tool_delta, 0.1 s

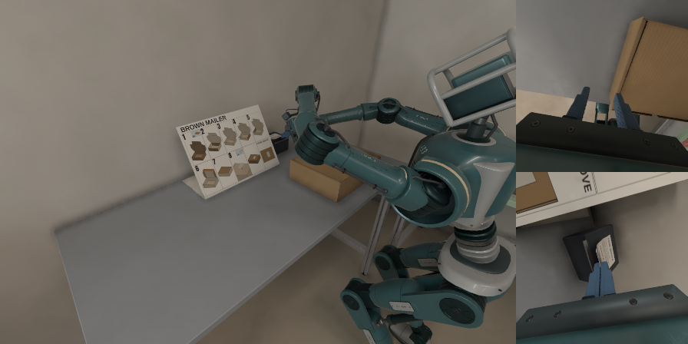R 119 516 1210, -55 55 63, -36 -84 41, 0. L 175 434 848, 9 99 -11, 78 0 63, 44. Base. Camera 624, -1 52 86, 100 2 0

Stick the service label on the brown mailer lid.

R501500500500500500502 L500500500 B500500500
